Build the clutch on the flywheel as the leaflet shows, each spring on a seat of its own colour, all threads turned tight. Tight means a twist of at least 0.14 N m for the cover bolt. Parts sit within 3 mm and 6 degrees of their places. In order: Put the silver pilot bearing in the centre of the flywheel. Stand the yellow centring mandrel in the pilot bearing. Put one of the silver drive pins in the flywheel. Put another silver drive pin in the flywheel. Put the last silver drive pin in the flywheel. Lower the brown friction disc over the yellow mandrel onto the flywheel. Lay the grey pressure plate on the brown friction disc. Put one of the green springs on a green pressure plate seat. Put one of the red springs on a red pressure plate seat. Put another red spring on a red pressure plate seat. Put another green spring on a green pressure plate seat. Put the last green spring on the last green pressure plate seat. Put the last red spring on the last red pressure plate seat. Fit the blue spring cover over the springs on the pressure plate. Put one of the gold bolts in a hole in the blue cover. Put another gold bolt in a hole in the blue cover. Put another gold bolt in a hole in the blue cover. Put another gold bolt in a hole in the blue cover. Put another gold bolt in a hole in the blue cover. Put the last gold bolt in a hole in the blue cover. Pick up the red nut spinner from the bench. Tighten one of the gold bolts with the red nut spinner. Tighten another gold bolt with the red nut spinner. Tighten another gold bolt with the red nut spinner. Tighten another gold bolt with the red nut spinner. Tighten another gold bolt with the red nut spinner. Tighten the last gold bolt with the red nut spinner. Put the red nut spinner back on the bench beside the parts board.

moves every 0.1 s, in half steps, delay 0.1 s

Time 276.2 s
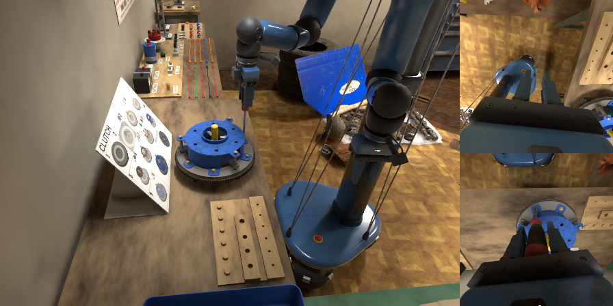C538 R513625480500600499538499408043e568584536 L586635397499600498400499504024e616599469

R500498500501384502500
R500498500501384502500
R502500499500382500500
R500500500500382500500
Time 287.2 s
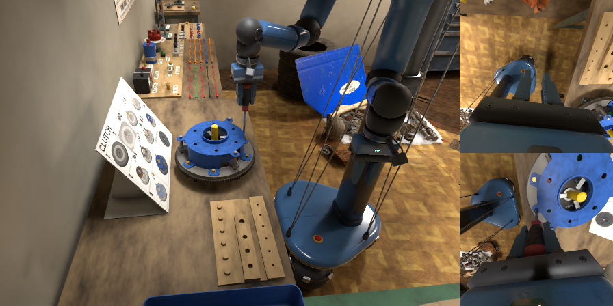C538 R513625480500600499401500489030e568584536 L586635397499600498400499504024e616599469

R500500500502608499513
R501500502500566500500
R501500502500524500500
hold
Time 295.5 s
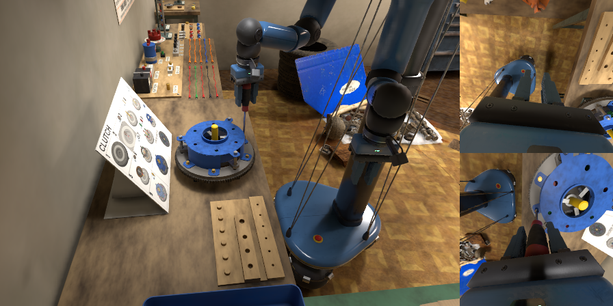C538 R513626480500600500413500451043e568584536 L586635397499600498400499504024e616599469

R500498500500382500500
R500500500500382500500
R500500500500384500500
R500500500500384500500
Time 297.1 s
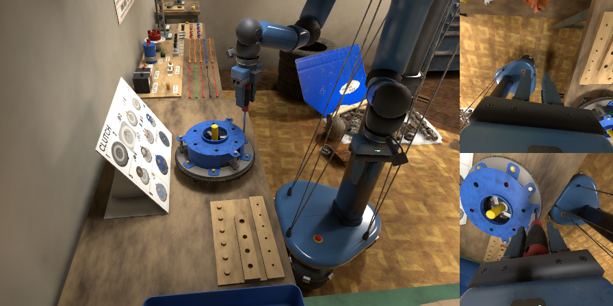C538 R513626480500600500568500573043e568584536 L586635397499600498400499504024e616599469

R502500499500382500500
R500500500498382501500
R500500500498392501460
R501500502500434500460
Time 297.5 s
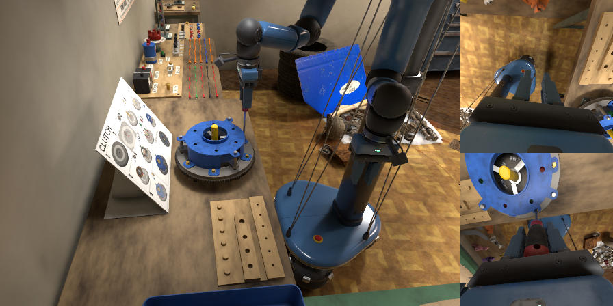C538 R513626480500600500486500599043e568584536 L586635397499600498400499504024e616599469

R501498502500476500460
R500498500
R500500500500500500461
hold
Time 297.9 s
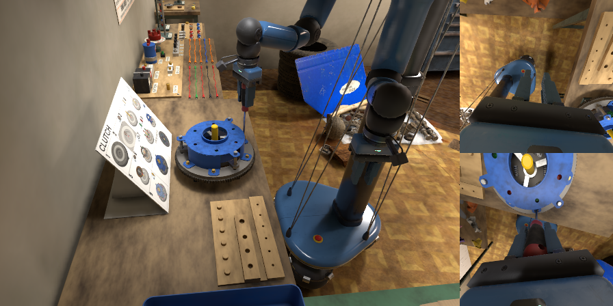C538 R513626480500600500447500585033e568584536 L586635397499600498400499504024e616599469

hold
hold
R500500500500546500500
R500500500500592500500
R500500500500608500500
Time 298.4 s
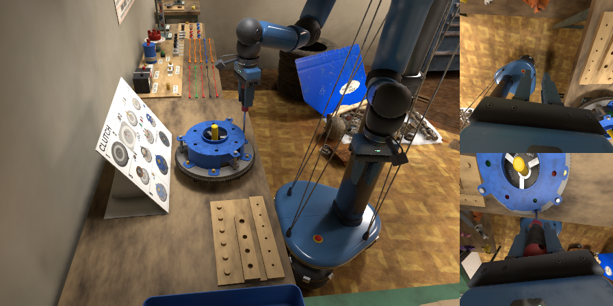C538 R513626480500600500469500595033e568584536 L586635397499600498400499504024e616599469

R500500500500610500500
R500500500500610500500
R500500500500608500500
R500500500500608500500
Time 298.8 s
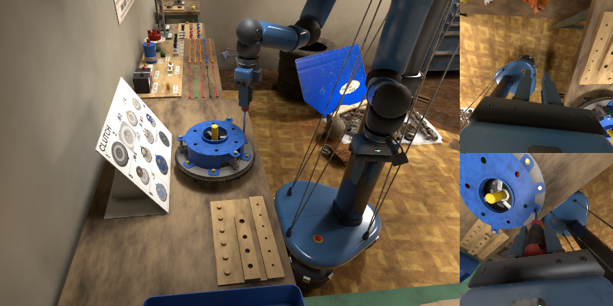C538 R513626480500600500550500587033e568584536 L586635397499600498400499504024e616599469

R500500500500608500500
R500500500500610500500
R500500500500610500500
R500500500500608500500
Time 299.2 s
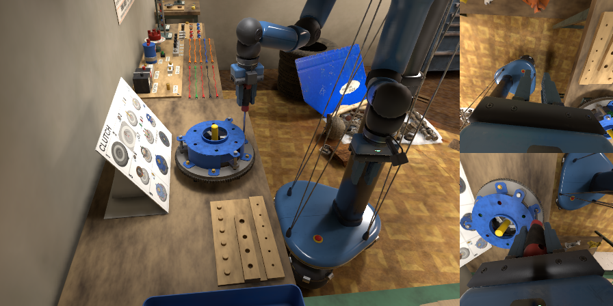C538 R513626480500600500595500532033e568584536 L586635397499600498400499504024e616599469

R500500500500608500500
R500500500500610500500
R500500500500610500500
R501500502500608500500
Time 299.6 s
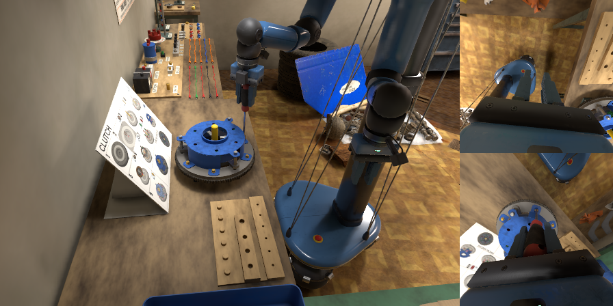C538 R513626480500600500582500443033e568584536 L586635397499600498400499504024e616599469

R501500502500608500500
R500500500500608500500
R500500500500610500500
R500500500500610500500
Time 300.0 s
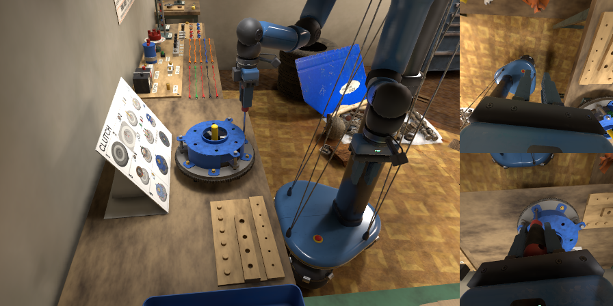C538 R513626480500600500514500401033e568584536 L586635397499600498400499504024e616599469

R500500500500602500500
R500500500500564500500
R500500500500524500500
hold
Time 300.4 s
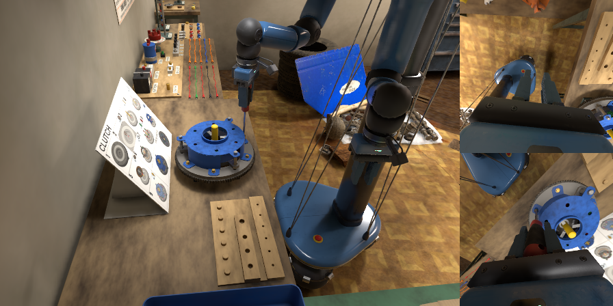C538 R513626480500600500457500410033e568584536 L586635397499600498400499504024e616599469

hold
R500500500500498500500
R500500500500488500500
R500500500500484500500
hold
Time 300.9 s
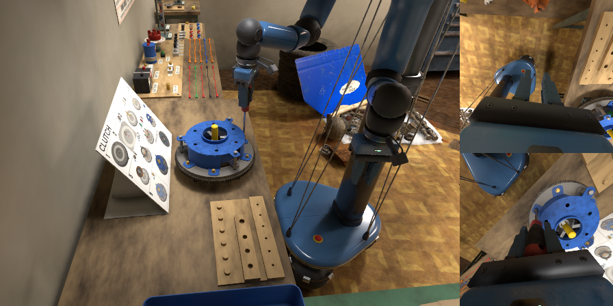C538 R513626480500600500460500408033e568584536 L586635397499600498400499504024e616599469

R501498502
R501494502
R500488500
R500486500
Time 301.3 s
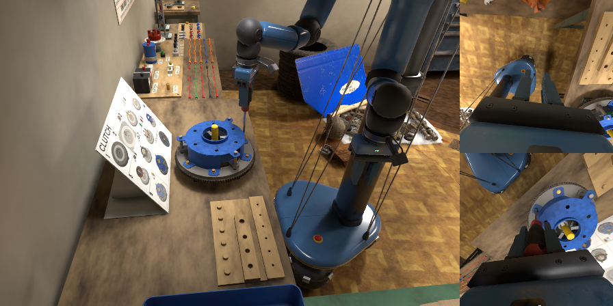C538 R513626480500600500464500407033e568584536 L586635397499600498400499504024e616599469

R502486499
R502488499
R500488500
R500486500
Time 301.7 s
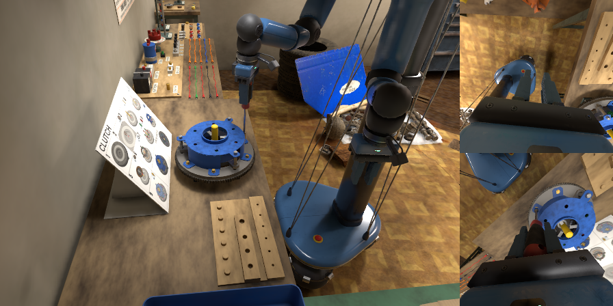C538 R513623480500600500464500407033e567583536 L586635397499600498400499504024e616599469

R500490500
hold
R501498502
hold
hold
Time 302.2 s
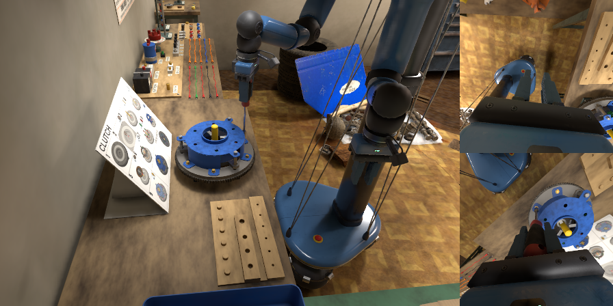C538 R513621480500600500464500407033e567583535 L586635397499600498400499504024e616599469

hold
R498498505500456500500
R495498515500414500500
R491498529500404500500
R490498542500406500500
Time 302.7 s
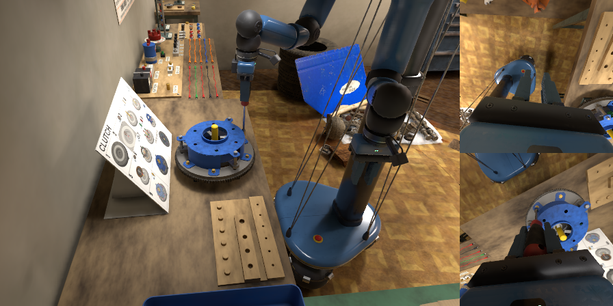C538 R513621481500600500486500401033e567583536 L586635397499600498400499504024e616599469

R486498554500410500500
R482498562500412500500
R466496557500412500500
R449498548501412502500
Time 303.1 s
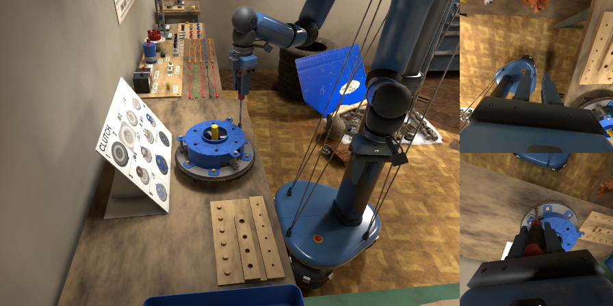C538 R509621492500600499560500420033e568586542 L586635397499600498400499504024e616599469

R435496532501412502500
R430498517500410500500
R430496496500404500500
R439496478501400502500
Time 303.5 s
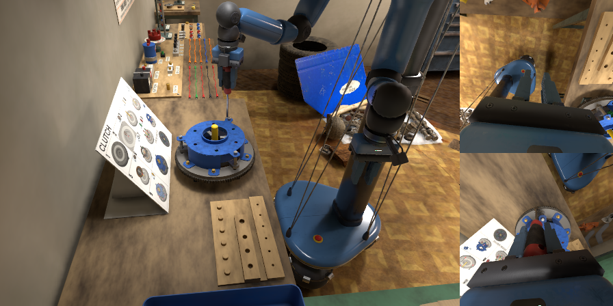C538 R498620500500600499594500467033e560583543 L586635398499600498400499504024e616599469

R449496472501398502500
R461496474500398500500
R472496482498398501500
R482498492498404501500
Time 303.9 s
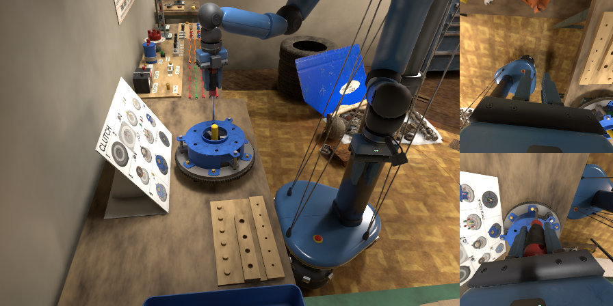C538 R484620495501600500586499550033e550574538 L585635397499600498400499504024e616599469

R490502497499440503500
R497506499
R503506501500498500500
hold
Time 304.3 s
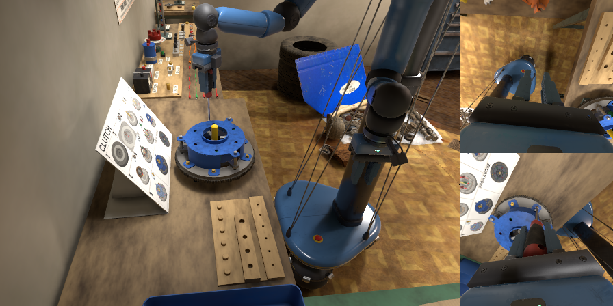C538 R482621494500600499555500583033e548572537 L586635398499600498400499504024e616599469

R500498500
hold
hold
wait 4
R502506499500498500500
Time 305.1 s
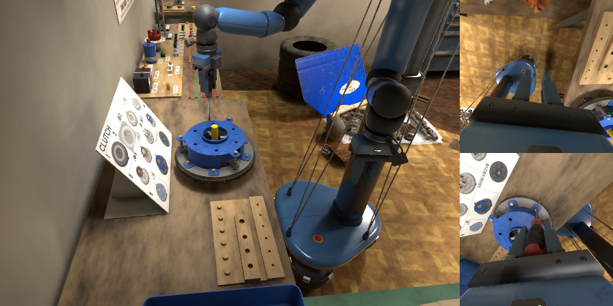C538 R482621494501600500555500583033e548571537 L586635397499600498400499504024e616599469

R503512501500496500500
R503508501500496500500
hold
hold
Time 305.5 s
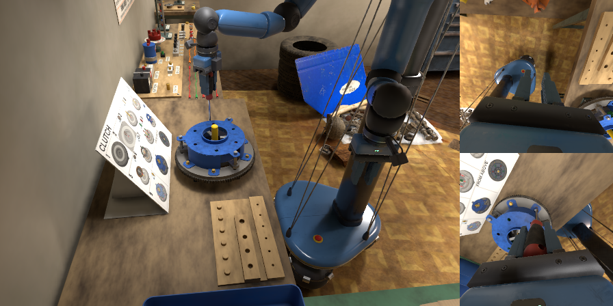C538 R482623494501600500554500584033e549572537 L586635397499600498400499504024e616599469

R500500500
R500502500500502500500
R500502500500510500500
R500502500500520500500
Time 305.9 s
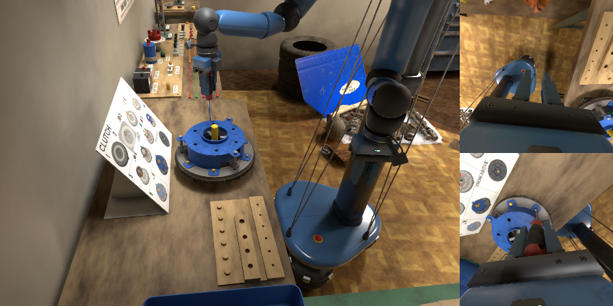C538 R482623494501600500555500584033e549572537 L586635397499600498400499504024e616599469

R500502500500526500500
R500502500500530500500
R500502500500528500500
R500500500500526500500
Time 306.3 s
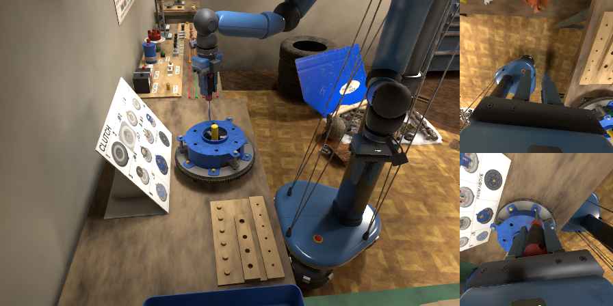C538 R482624494501600500571500571033e548572537 L586635397499600498400499504024e616599469

R500500500498516501500
R500502500
hold
R500502500
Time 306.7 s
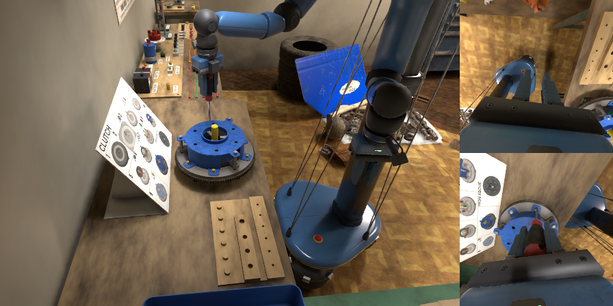C538 R482624494501600499577500564033e549572537 L586635397499600498400499504024e616599469

hold
hold
R500498500500546500500
R502500499500592500500
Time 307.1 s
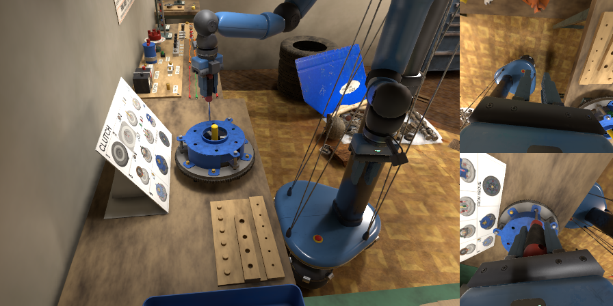C538 R482625494501600499580500560033e549572537 L586635397499600498400499504024e616599469

R502500499500608500500
R500500500500610500500
R500500500500610500500
R500500500500608500500
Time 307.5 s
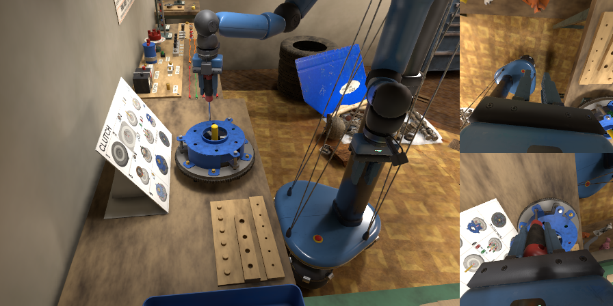C538 R482625494500600499599500483033e549572537 L586635397499600498400499504024e616599469

R500500500500608500500
R500500500500610500500
R500500500500610500500
R500500500500610500500
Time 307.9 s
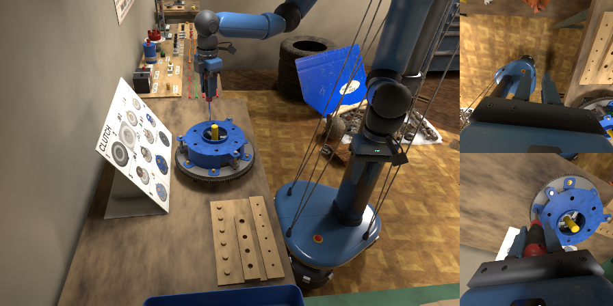C538 R482625494500600500554500416033e549572537 L586635397499600498400499504024e616599469

R501500502500610500500
R501500502500610500500
R501500502500608500500
R500500500500608500500
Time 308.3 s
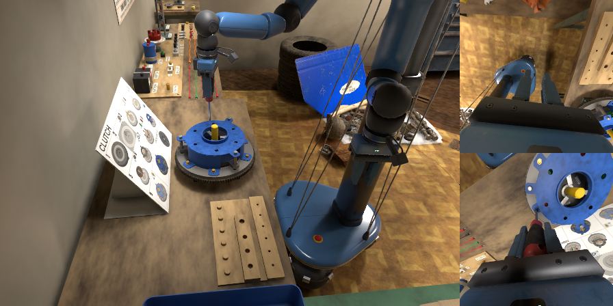C538 R482625494500600500474500404033e549572537 L586635397499600498400499504024e616599469

R500500500500610500500
R500500500500610500500
R500500500500610500500
R500500500500610500500
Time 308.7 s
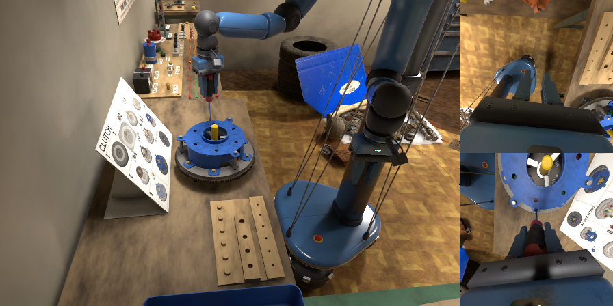C538 R482625494500600500411500455033e549572537 L586635397499600498400499504024e616599469

R500500500500608500500
R500500500500608500500
R500500500500610500500
R500500500502602499510
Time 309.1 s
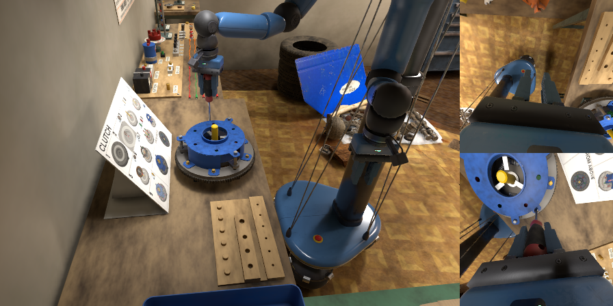C538 R482625494500600500403500525033e549572537 L586635397499600498400499504024e616599469

R500500500500564500500
R501500502500522500500
hold
R500498500500492500500
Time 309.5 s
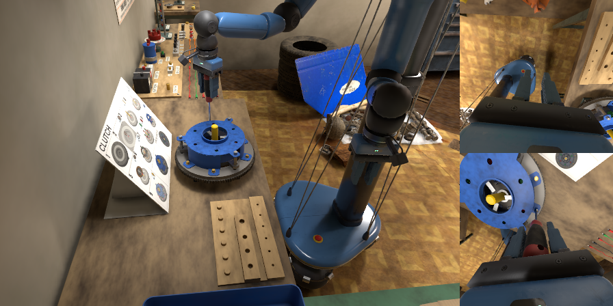C538 R482625494501600500427500568043e549572537 L586635397499600498400499504024e616599469

R502500499500450500500
R502500499500406500500
R500500500498386501500
R500498500498384501500
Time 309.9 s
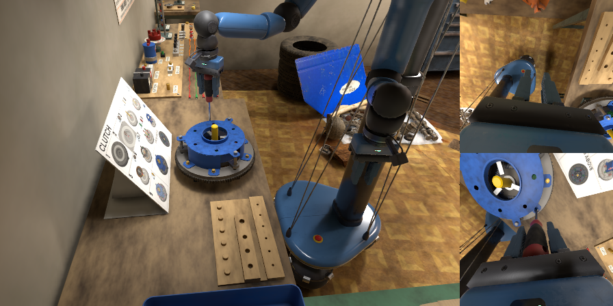C538 R482625494500600500404500527043e549572537 L586635397499600498400499504024e616599469

R500498500500384500500
R500500500500382500500
R500500500500382500500
R501500502500384500500
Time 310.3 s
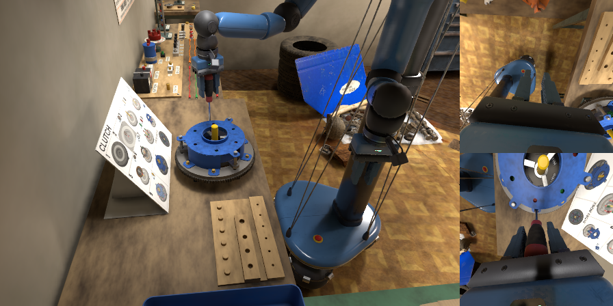C538 R482625494500600500419500442043e549572537 L586635397499600498400499504024e616599469

R500498500500384500500
R500500500500384500500
R500500500500384500500
R500500500500382500500
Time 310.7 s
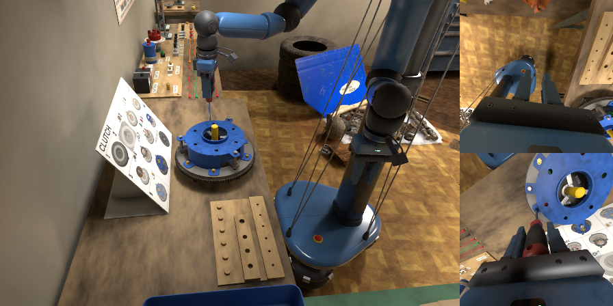C538 R482625494500600500494500400043e549572537 L586635397499600498400499504024e616599469

R500498500500382500500
R500498500500384500500
R502500499500384500500
R503500501500382500500
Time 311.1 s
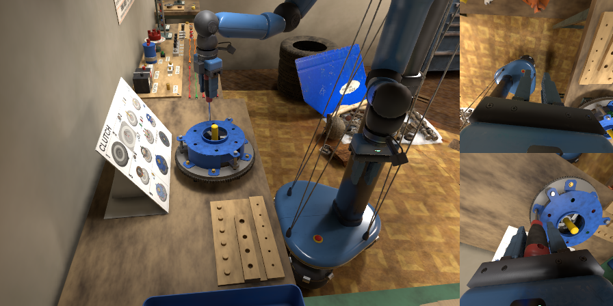C538 R482625494500600500574500432043e549572537 L586635397499600498400499504024e616599469

R501500502500382500500
R500500500500384500500
R500498500500384500500
R500498500500382500500
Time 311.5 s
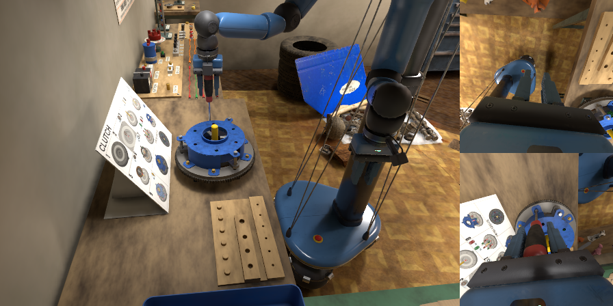C538 R482625494500600500599500515043e549572537 L586635397499600498400499504024e616599469

R500500500500382500500
R500500500500384500500
R500498500500384500500
R500498500500382500500
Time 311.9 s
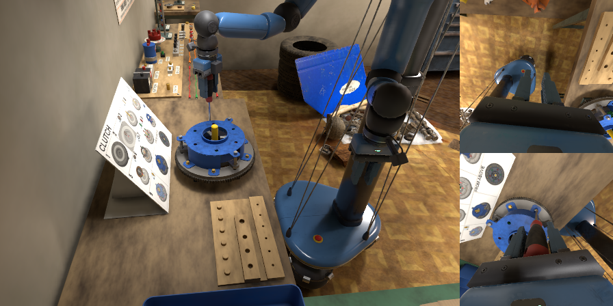C538 R482625494500600500550500586043e549572537 L586635397499600498400499504024e616599469

R500500500500382500500
R500500500500392500460
R500500500500434500460
R500500500500476500460
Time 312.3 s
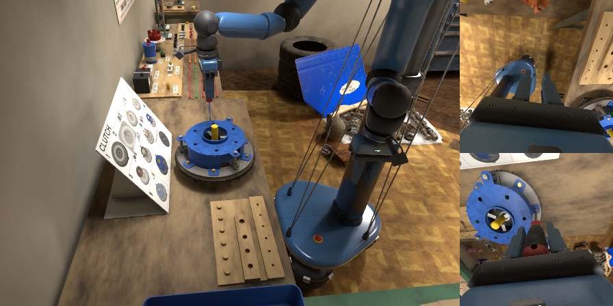C538 R482625494500600500472500596043e549572537 L586635397499600498400499504024e616599469

hold
hold
R503500501500500500490
R503500501500500500490
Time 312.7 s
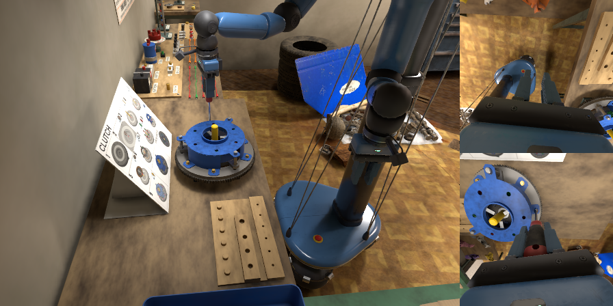C538 R482625494500600500467500594033e549572537 L586635397499600498400499504024e616599469

R500500500500500500490
hold
hold
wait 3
R503500501500550500500
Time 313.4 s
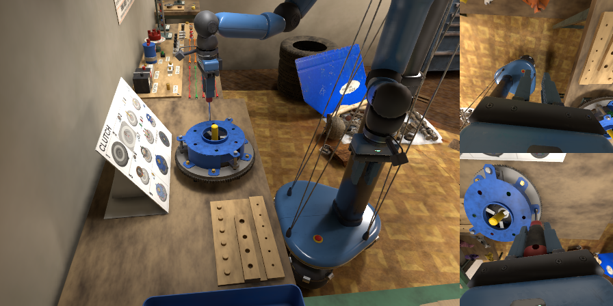C538 R482625494500600500467500594033e549572537 L586635397499600498400499504024e616599469

R503500501498600501500
R500500500500616500500
R500500500500616500500
R500500500500616500500
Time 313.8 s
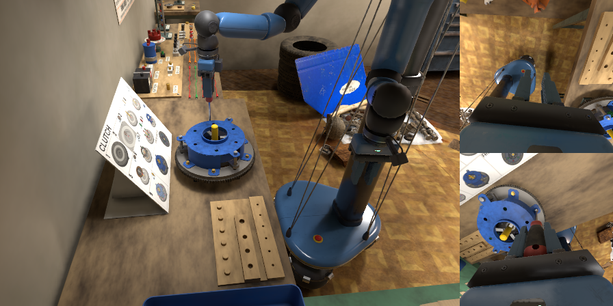C538 R482625494500600500515500599033e549572537 L586635397499600498400499504024e616599469

R500500500500618500500
R500500500500618500500
R500500500500616500500
R500500500500616500500
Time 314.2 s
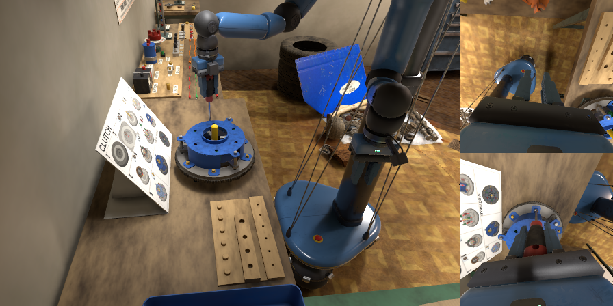C538 R482625494500600500586500550033e549572537 L586635397499600498400499504024e616599469

R500500500500618500500
R500500500500618500500
R500500500500616500500
R500500500500616500500
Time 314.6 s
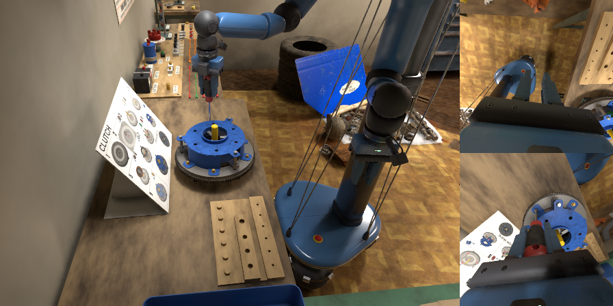C538 R482625494500600500589499454032e549572537 L586635397499600498400499504024e616599469

R500500500500618500500
R500500500502618499500
R501500502502616499500
R501500502500616500500
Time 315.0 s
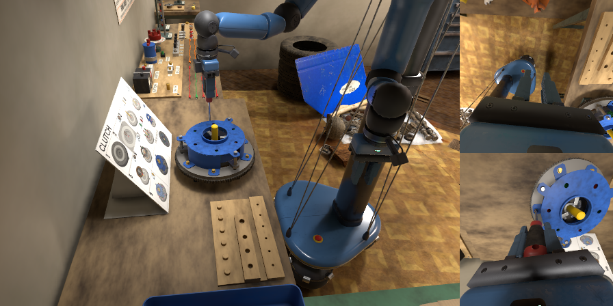C538 R482625494500600500520500402032e549572537 L586635397499600498400499504024e616599469

R501500502500618500500
R501500502502618499500
R501500502502616499500
R501500502502616499500
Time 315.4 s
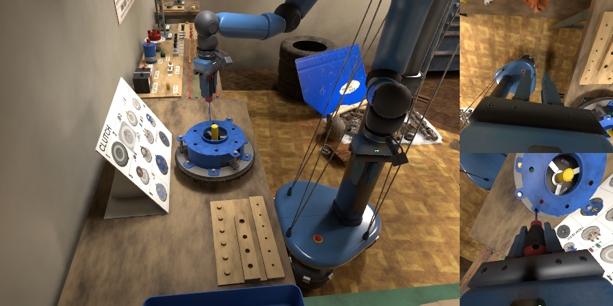C538 R482625494500600499437499423032e549573537 L586635397499600498400499504024e616599469

R501500502502618499500
R501500502499616498500
R501500502499616498500
R502500499502618499500
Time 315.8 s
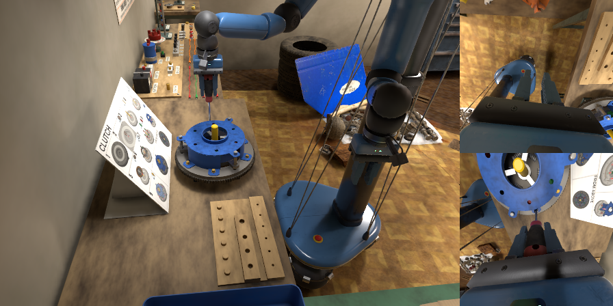C538 R482625494500600499400500500032e549573537 L586635397499600498400499504024e616599469

R502500499502610499510
R502500499500568500500
hold
R500500500
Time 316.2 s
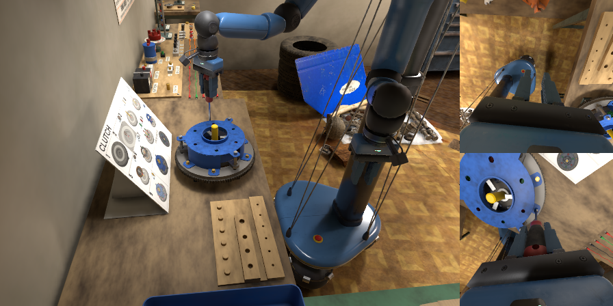C538 R482625494500600500424500565032e549573537 L586635397499600498400499504024e616599469

R500498500499492498500
R500498500500450500500
R500498500500406500500
R500500500500388500500
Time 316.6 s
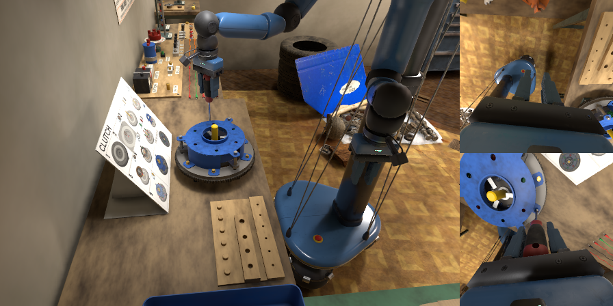C538 R482625494500600500417500556042e549572537 L586635397499600498400499504024e616599469

R500500500500384500500
R501500502500382500500
R501498502500382500500
R500498500500384500500
